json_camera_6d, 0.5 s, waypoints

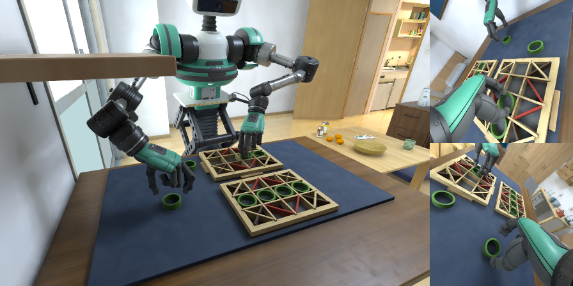R -113 116 540, 3 92 40, 99 -7 8, 59, tips 15 10 124, 24 83 125, 7 84 125, -10 40 66, -22 39 60. L 112 27 759, 0 92 39, 37 -36 86, 28, tips 15 -26 125, 24 -68 126, 6 -68 125, -10 -40 66, -21 -39 60. Base. Camera 384, -1 -92 -40
{"right": {"position": [-0.113, 0.116, 0.540], "rotation": [-0.102, -0.396, 0.913, 0.994, -0.069, 0.081], "gripper": 0.059, "thumb": [0.015, 0.010, 0.124], "index": [0.024, 0.083, 0.125], "middle": [0.007, 0.084, 0.125], "ring": [-0.010, 0.040, 0.066], "little": [-0.022, 0.039, 0.060]}, "left": {"position": [0.112, 0.027, 0.759], "rotation": [-0.928, -0.147, 0.343, 0.373, -0.357, 0.857], "gripper": 0.028, "thumb": [0.015, -0.026, 0.125], "index": [0.024, -0.068, 0.126], "middle": [0.006, -0.068, 0.125], "ring": [-0.010, -0.040, 0.066], "little": [-0.021, -0.039, 0.060]}, "base": [0.000, 0.000, 0.000]}

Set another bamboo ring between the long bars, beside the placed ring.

{"right": {"position": [-0.113, 0.116, 0.540], "rotation": [-0.102, -0.396, 0.913, 0.994, -0.069, 0.081], "gripper": 0.059, "thumb": [0.015, 0.010, 0.124], "index": [0.024, 0.083, 0.125], "middle": [0.007, 0.084, 0.125], "ring": [-0.010, 0.040, 0.066], "little": [-0.021, 0.039, 0.060]}, "left": {"position": [0.113, 0.037, 0.764], "rotation": [-0.928, -0.155, 0.338, 0.372, -0.358, 0.857], "gripper": 0.029, "thumb": [0.015, -0.025, 0.125], "index": [0.024, -0.068, 0.126], "middle": [0.006, -0.068, 0.125], "ring": [-0.010, -0.040, 0.067], "little": [-0.021, -0.039, 0.059]}, "base": [0.001, 0.000, 0.000]}
